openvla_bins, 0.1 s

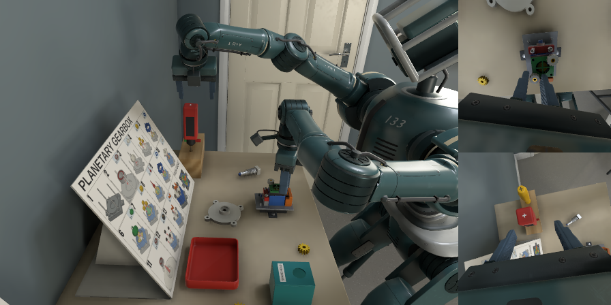R -91 -164 943, -3 53 85, 100 1 3, 74. L 147 90 896, -3 89 46, 33 -43 84, 23. Base. Camera 576, 3 -88 -47

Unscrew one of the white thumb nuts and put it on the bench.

128 128 128 128 128 128 172 128 128 128 126 168 149 52 128 128 128
